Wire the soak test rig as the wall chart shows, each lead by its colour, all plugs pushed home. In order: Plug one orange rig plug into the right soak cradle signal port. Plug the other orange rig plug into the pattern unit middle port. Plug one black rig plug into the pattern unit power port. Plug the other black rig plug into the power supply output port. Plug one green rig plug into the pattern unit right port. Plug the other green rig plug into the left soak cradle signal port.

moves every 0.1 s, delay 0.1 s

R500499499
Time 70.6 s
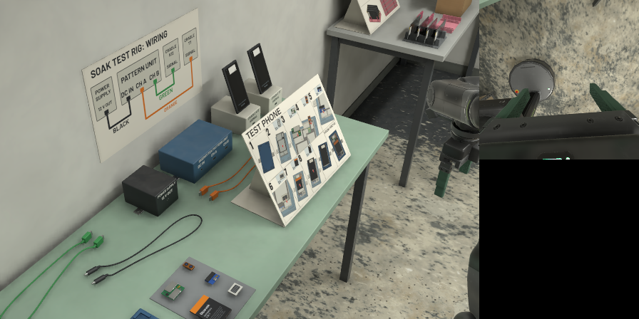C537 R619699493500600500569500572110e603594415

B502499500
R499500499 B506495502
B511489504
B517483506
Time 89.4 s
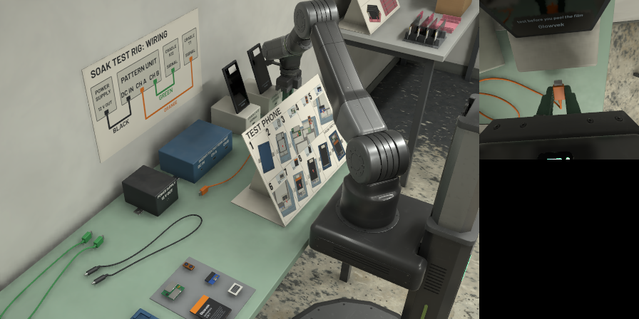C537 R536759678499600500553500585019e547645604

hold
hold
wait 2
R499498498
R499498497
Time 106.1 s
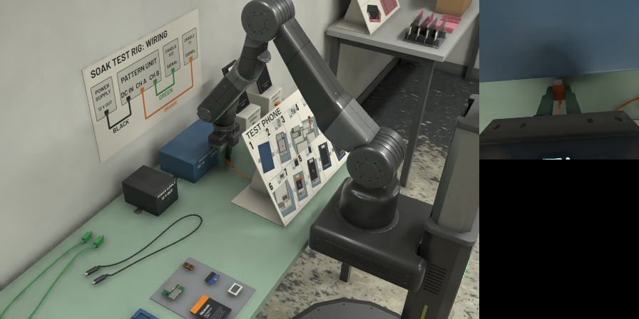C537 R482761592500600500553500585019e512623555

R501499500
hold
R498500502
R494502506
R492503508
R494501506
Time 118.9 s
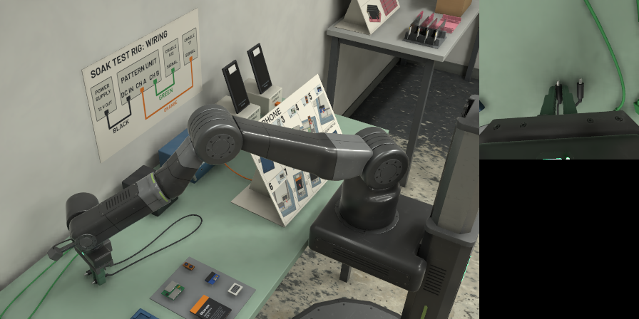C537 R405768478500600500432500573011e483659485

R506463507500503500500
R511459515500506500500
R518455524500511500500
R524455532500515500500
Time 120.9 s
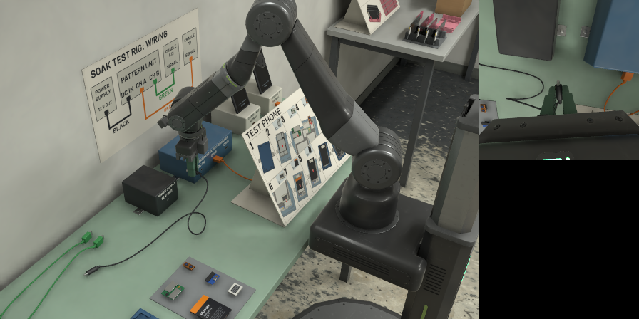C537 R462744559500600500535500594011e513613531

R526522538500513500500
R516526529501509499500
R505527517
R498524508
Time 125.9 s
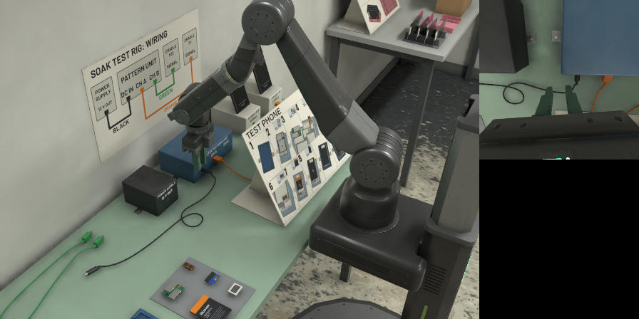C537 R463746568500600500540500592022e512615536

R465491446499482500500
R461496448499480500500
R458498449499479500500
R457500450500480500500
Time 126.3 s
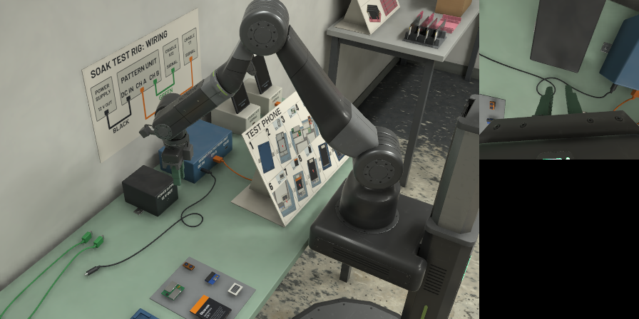C537 R449742545500600500514500599022e508616522

R456501452500481500500
R456503453499480501500
R456504453499480501500
R457505452499481501500
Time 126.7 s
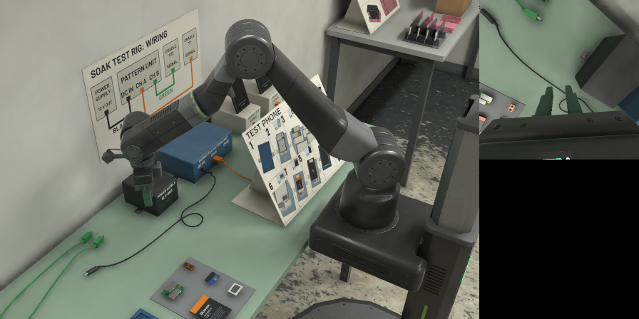C537 R430743523501600501485500599022e499625511

R457506451500482500500
R459509450500483500500
R461512450499483501500
R465515453499483501500
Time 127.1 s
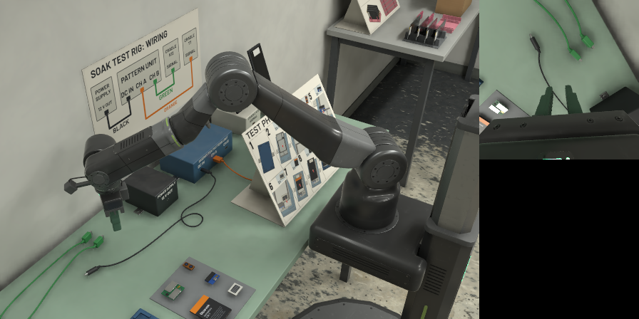C537 R411746502501600501459500591022e490639499

R470519459500483501500
R482523474500486501500
R494524489499491501500
R500515499499496501500
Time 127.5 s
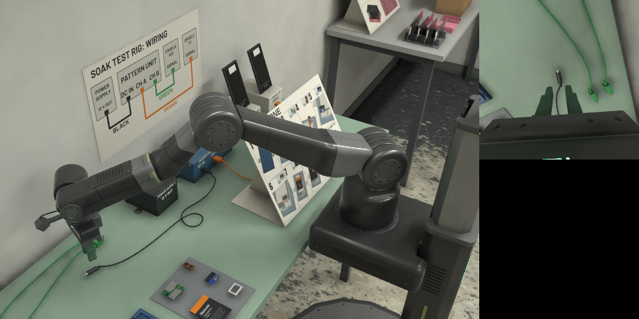C537 R399754485501600501438500579022e483656490

hold
hold
R501498501500500500500
hold
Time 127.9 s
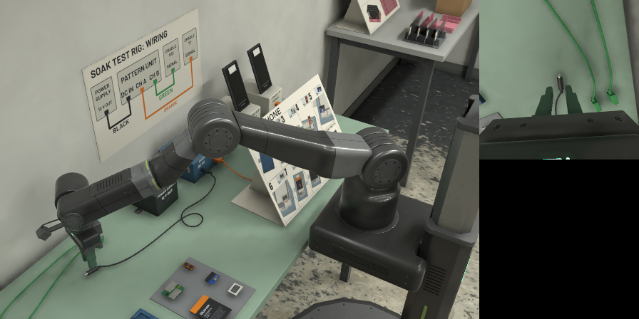C537 R399758484500600500435500576022e482658489

hold
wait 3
R502498501
hold
hold
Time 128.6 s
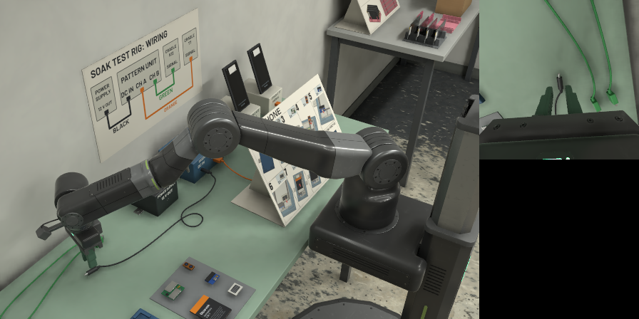C537 R399758485500600500435500576022e482658490

hold
R500512501500497500500
R500524501500495500500
R500525501
R501515500
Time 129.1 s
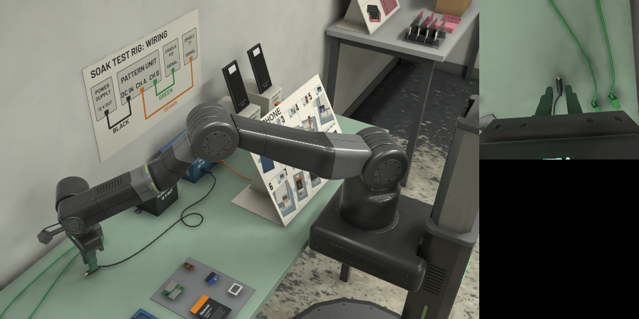C537 R399763485501600500433500574022e481662489

R501507500
R501503500
R501501500
hold
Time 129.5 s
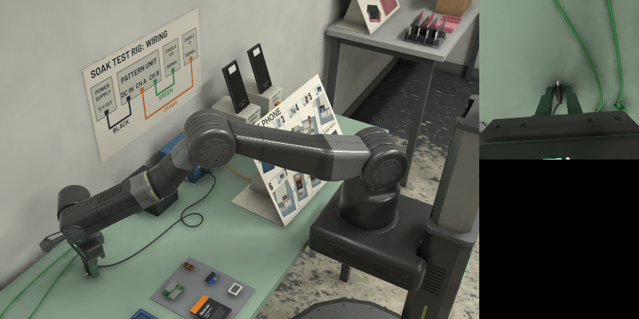C537 R398768485501600500432500573022e480665489

R501499500500500501478
hold
hold
R502499501
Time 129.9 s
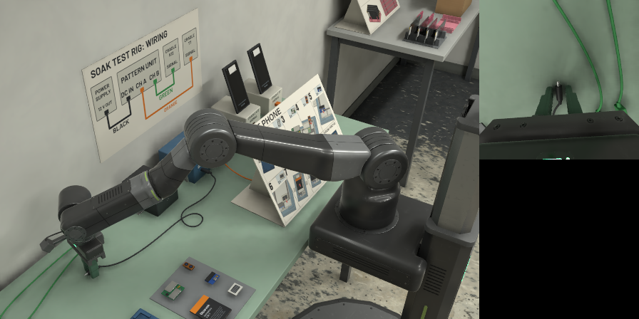C537 R398768485500600500432500573022e480664489

hold
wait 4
R501499500
hold
hold
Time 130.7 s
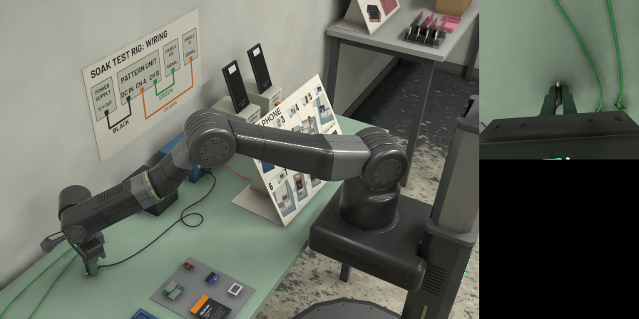C537 R399768485500600500432500573011e480664489

R501488500
R502476501
R506465505500503500500
R511460510500508500500
R519456518500516500500
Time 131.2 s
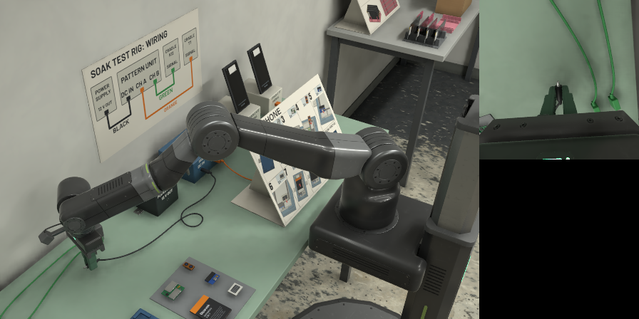C537 R399760485500600500433500574011e482658490

R526456526500522499500
R532461532500525499500
R537470536500527500500
R541482540500528500500
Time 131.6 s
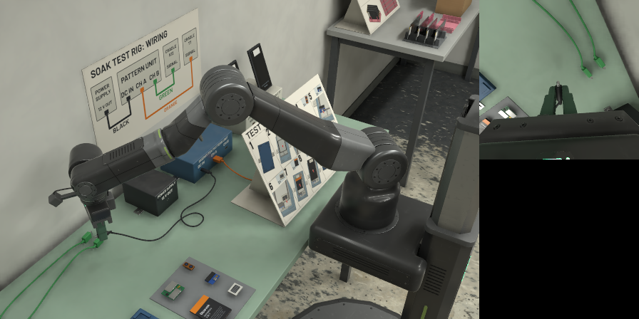C537 R409743496500600500457500590011e490639496

R543492542500528499500
R543501543500528499500
R543506542500527500500
R543510542500527500500
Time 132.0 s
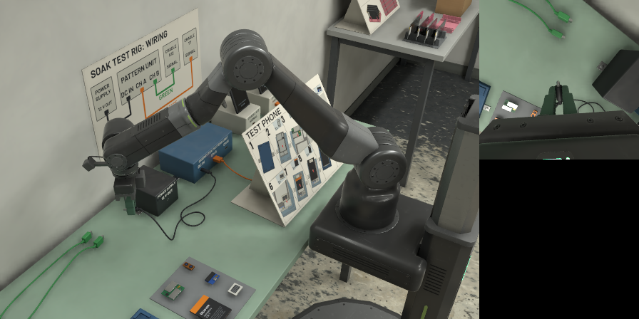C537 R426739513500600500498500600011e500625506

R543513542500526500500
R541518540500525499500
R537522537501523499500
R526527530501518500500
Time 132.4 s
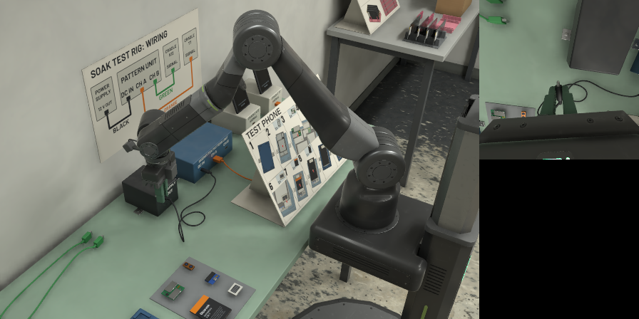C537 R443745531500600499536501593011e505619515

R516529522500511500500
R505528513500505500500
R499523507
R498513502
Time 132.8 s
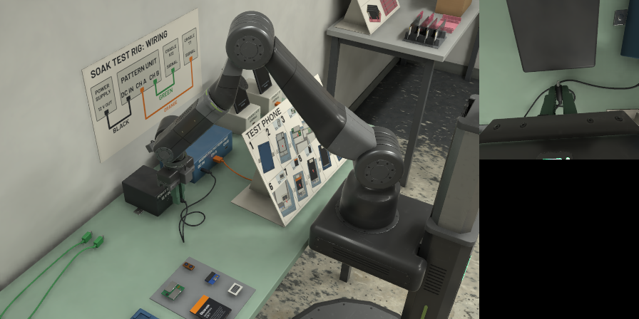C537 R450757541500600499553500585011e501623521

hold
hold
hold
hold
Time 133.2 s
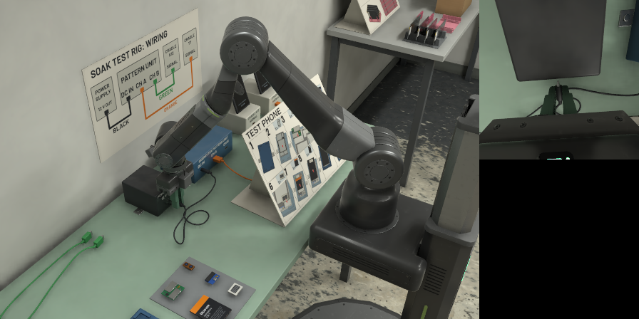C537 R449760542500600500553500585011e499626522

hold
hold
hold
R497501504
R494503508500501500500
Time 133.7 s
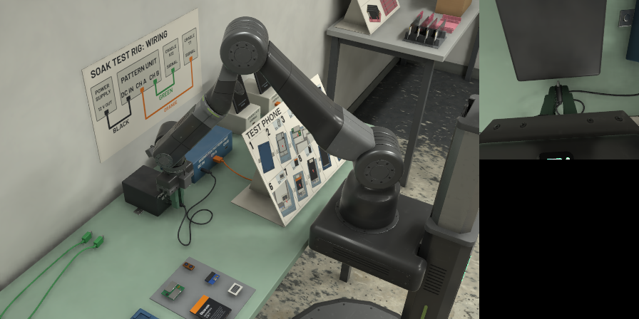C537 R449760542500600500552500585011e499626522

R493502508
R495500505
R496499503
R496499503
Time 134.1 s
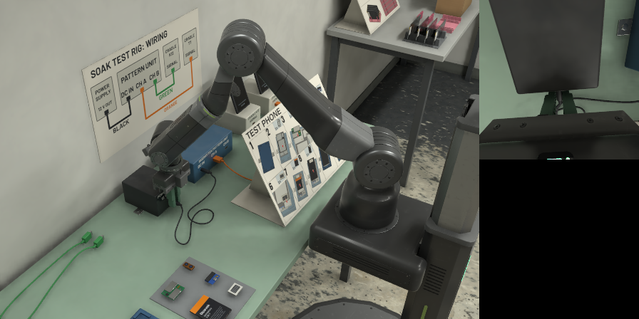C537 R446761544500600500553500585011e497628523

R495499504
R494498505
R492498506
R491498506
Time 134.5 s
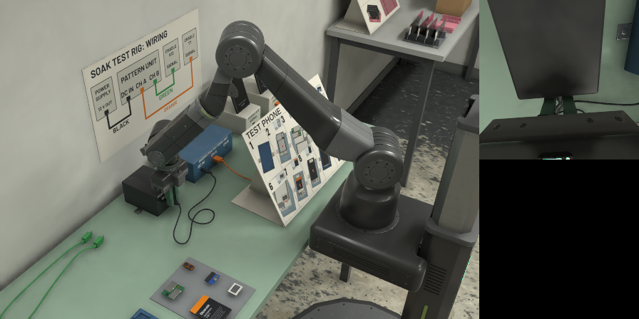C537 R445761545501600499553500585011e496629524

hold
hold
R499499502
R501498500
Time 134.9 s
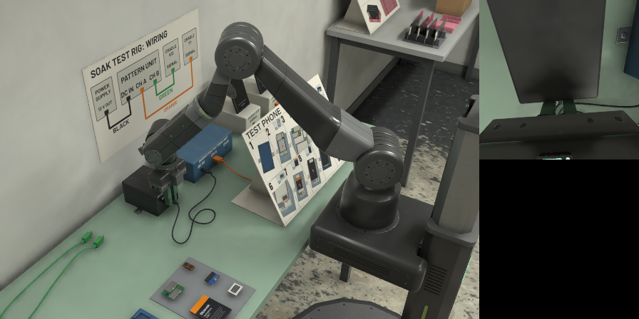C537 R444761546502600499553500585011e495630525

R502498499
hold
R502498500
hold
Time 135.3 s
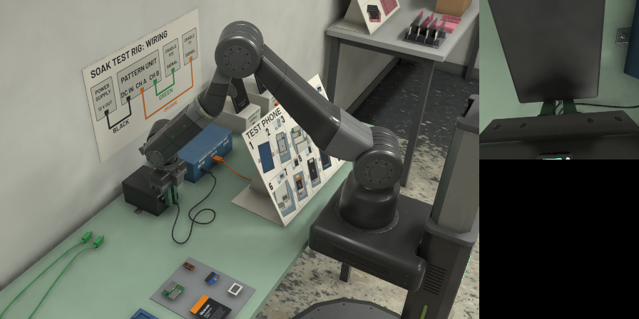C537 R444762546500600500553500585011e496629524

hold
R499499502
R497499503
R498499502
R500499501501500501511
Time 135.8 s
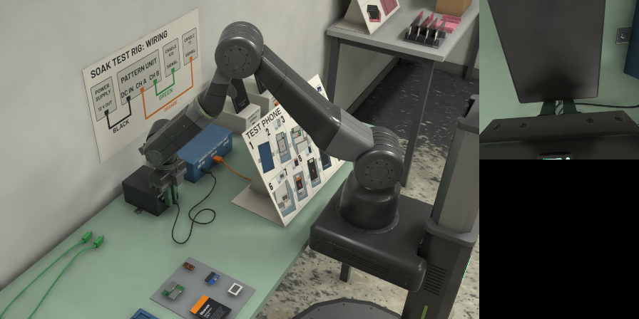C537 R444761546501600499553500585010e495630524

hold
hold
R501499500
R502497500
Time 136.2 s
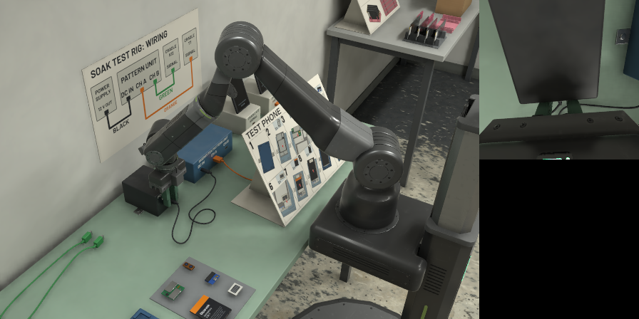C537 R443761546500600500553500585022e496629524

R503488499
R503477496499501501500
R503467485497508502500
R500464474495516504500
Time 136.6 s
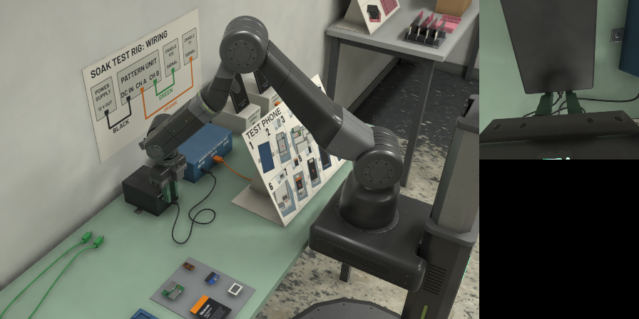C537 R444755545499600499555501584021e498626524

R489468464494524506500
R476477459493529508500
R463488463492533510500
R455496471493534511500
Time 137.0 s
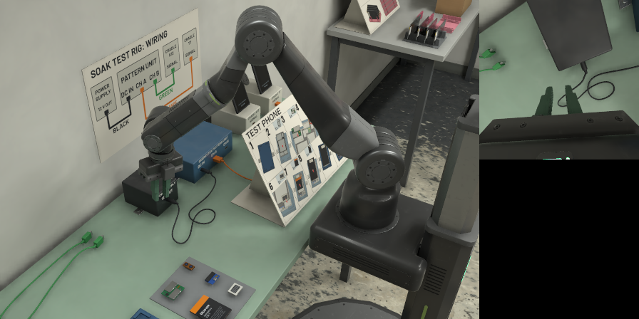C537 R437743529488599492581514558022e506618517

R449501476495534512500
R447503477496534513500
R449508476498532513500
R452512476500530512500
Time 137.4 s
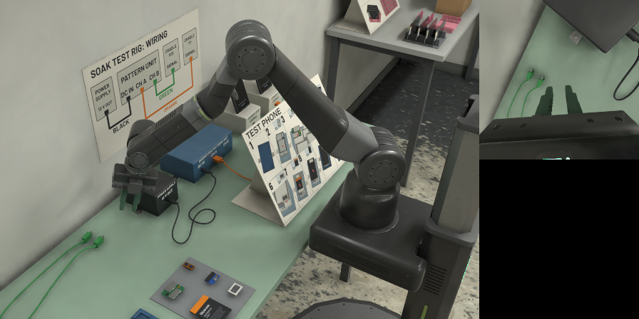C537 R416744518468595496594532511022e501623510

R460517478501528511500
R469521481502526511500
R482524488502521509500
R492524495502516507500
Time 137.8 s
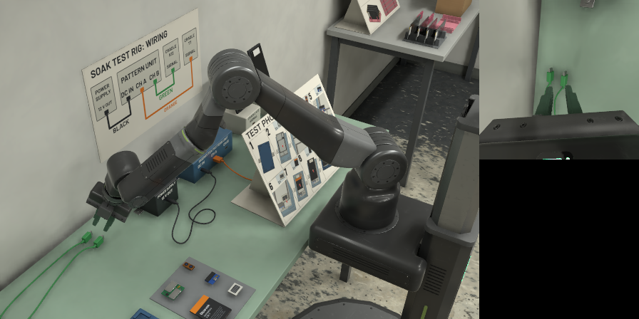C537 R400752509457589513586545475022e493634500

R499516501501510505500
R501507501
hold
hold
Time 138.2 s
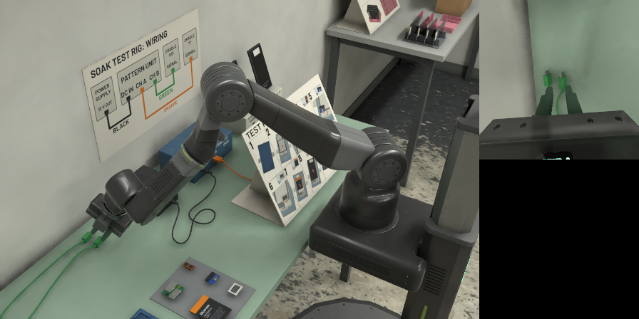C537 R399758508454587520580550466021e489641497

R501510501
R502520502501500500500
R502520502
R500513501
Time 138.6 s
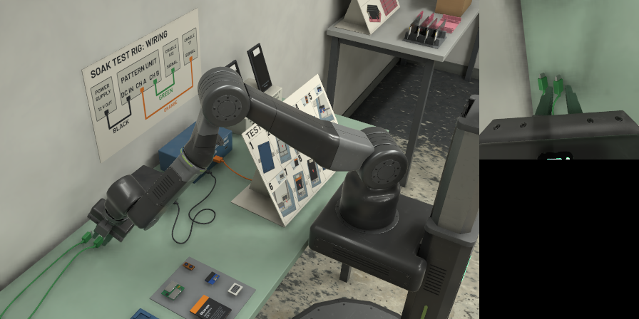C537 R399764509454587520580550466021e487644497

R497506502
R494504504
R492505505
R493506504499500499497
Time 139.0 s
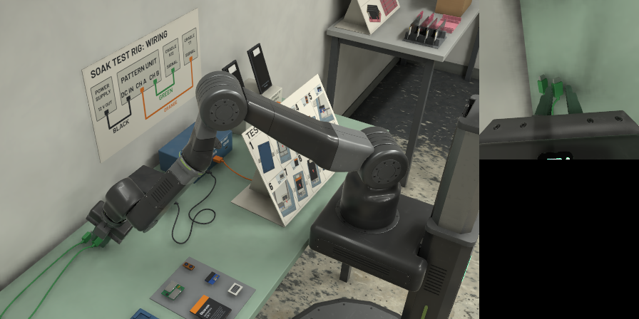C537 R397765510453586520579551466022e485647498

R497505502
hold
R500503501
R500503501500500501497
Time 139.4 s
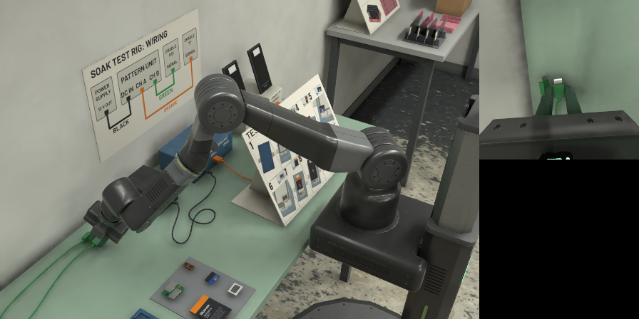C537 R396766510454587520580550466020e485648498

hold
R499502502500500499500
R498502504498500493500
R497502504495500488500
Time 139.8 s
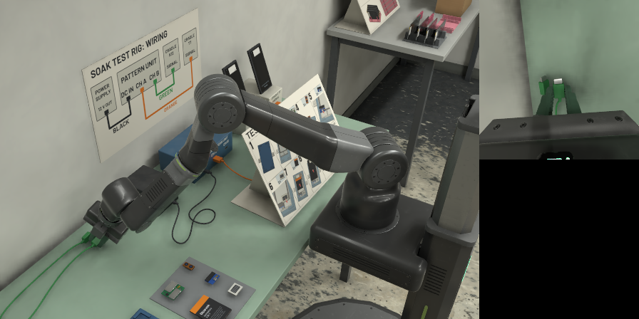C537 R396766510456588520580548465019e485648498

R499502502493500485500
R501503499492500484500
R503504498492500483500
R504505498492500483500
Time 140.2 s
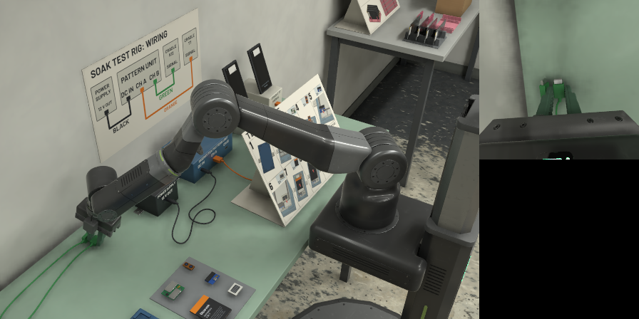C537 R395767511476597511588526461019e482653500

R505506498492500484500
R506507497493500485500
R505506498495500490500
hold
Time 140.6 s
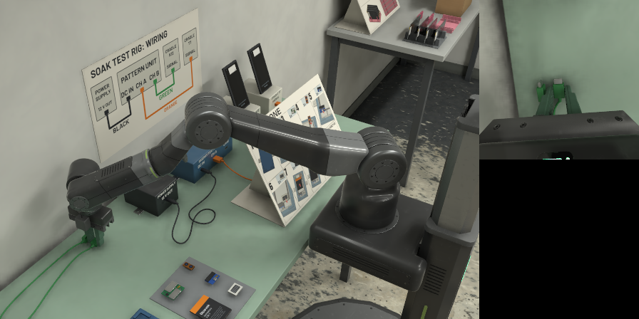C537 R395767511498600501592502460020e478662503

hold
hold
R503493499500499499490
R504479500500499499490
R509463502500497500490
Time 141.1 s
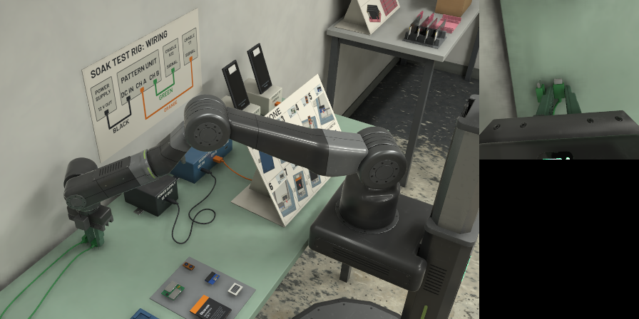C537 R396767511500600500592500460019e477664503

R519456504500495500500
R533455507500490500500
R545457509500485500500
R552458510500483499500
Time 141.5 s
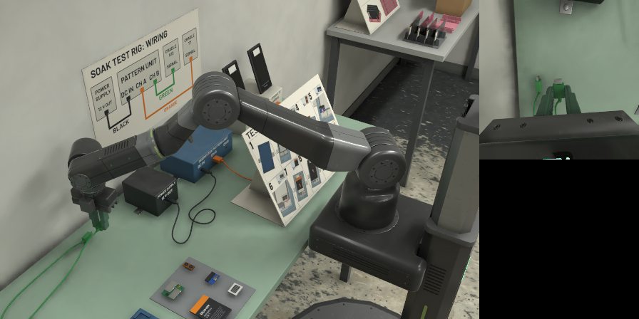C537 R403751512500600501595501468019e484647505

R554460512500483499500
R554466519500483499500
R554473527500482499500
R553482535500481499500
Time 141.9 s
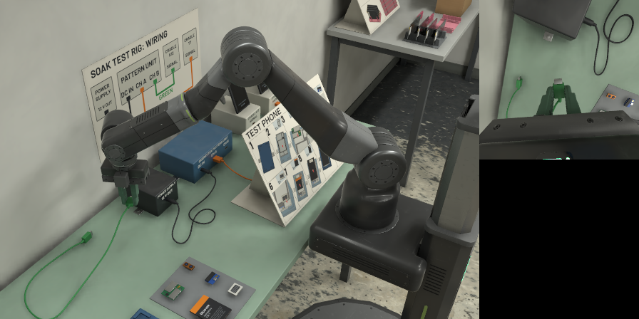C537 R425735518499600500600501493018e501623508

R550489541500480499500
R547497547500480500500
R543503550500480500500
R541508552500481499500
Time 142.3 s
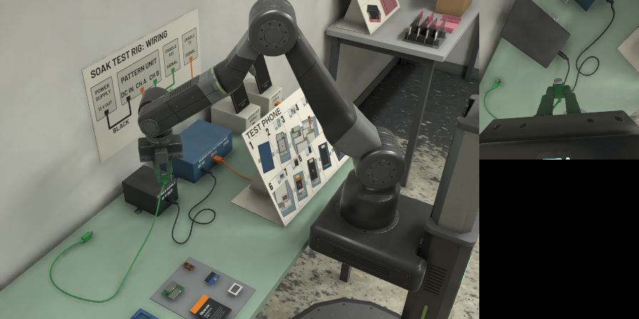C537 R445730535499600500598500521019e514611517

R538511554500482499500
R537514554501482500500
R536514554501482500500
R536514553501480500500
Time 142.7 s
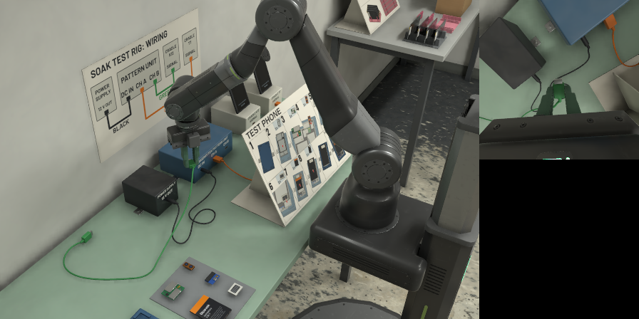C537 R461734558500600500588500547019e518609529

R536515553500480500500
R537516553501483500500
R537516553501486500500
R537516552501486500500
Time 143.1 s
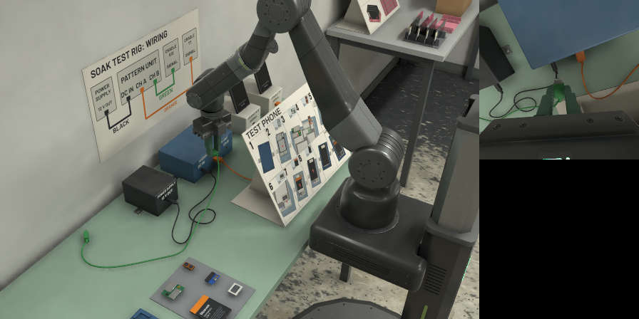C537 R476741581500600500572501569019e521611543

R535517550501486500500
R528522542501487499500
R519526532500490499500
R506528519
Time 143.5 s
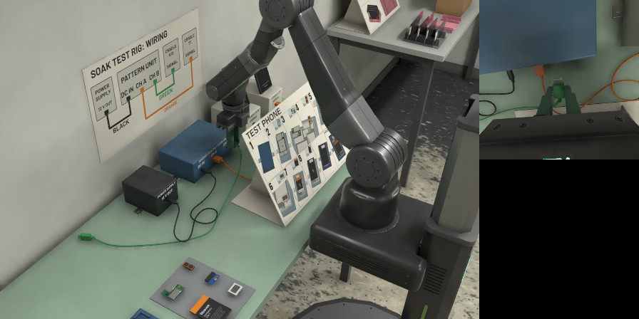C537 R490749602500600500557500582019e522616558

R498525509501498500500
R496515502
hold
hold
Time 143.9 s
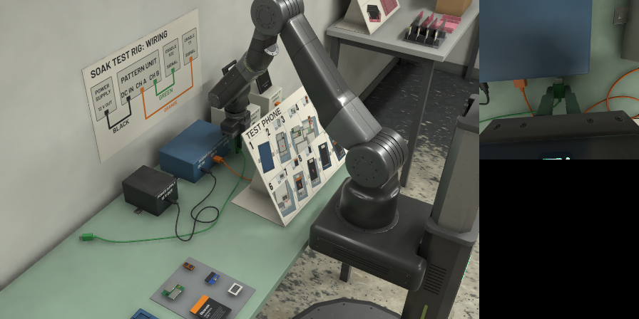C537 R490759608500600500552500585019e518623565

hold
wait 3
R500500499
hold
hold
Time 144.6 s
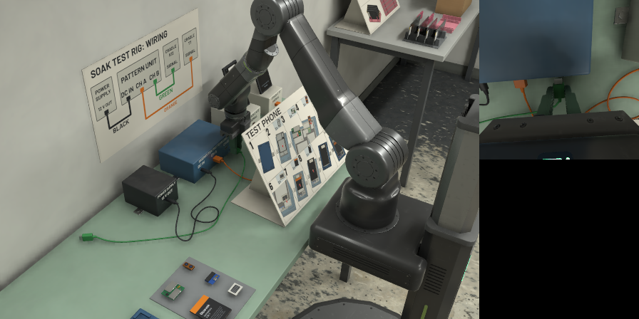C537 R490759608500600500553500585019e518623565

R500499499
hold
R499500501
R496502505
R494503506
R494501505500501501500
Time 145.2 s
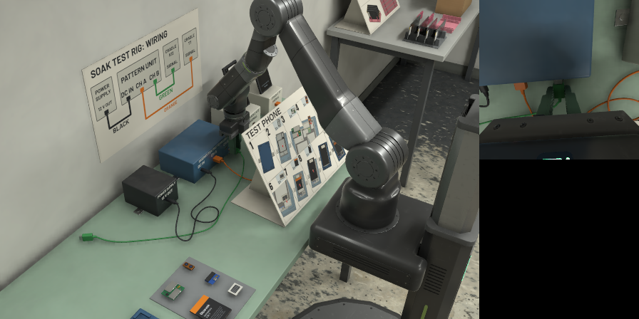C537 R489760608500600500553500585019e517624565

R496499503
R496499502
R495500503
R494499504
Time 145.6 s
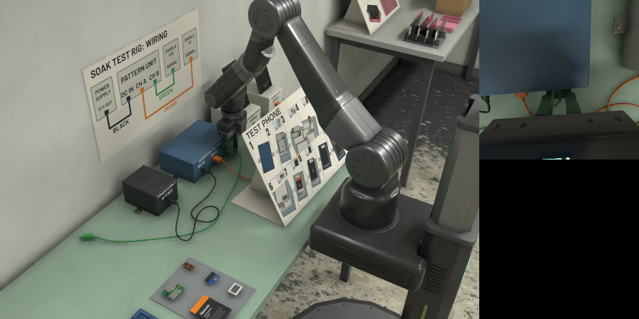C537 R487760610500600500553500585019e516626566

R493499504
R491499505
R491499505
R493499504
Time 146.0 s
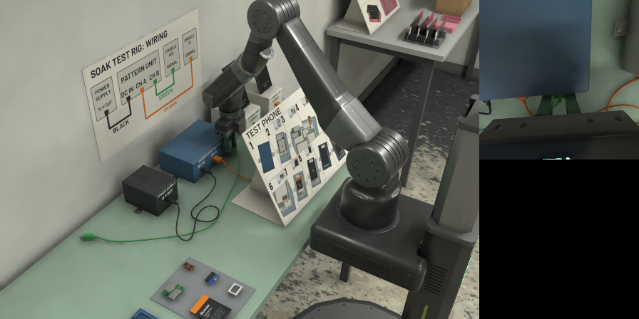C537 R486760611501600499553500585019e515627567

R496499502
R500499500
R501499499
hold
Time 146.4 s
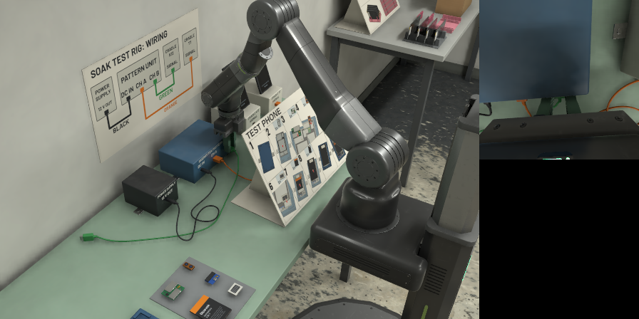C537 R485760611500600500553500585019e515627567

hold
R498499500
R497499501
R498499501
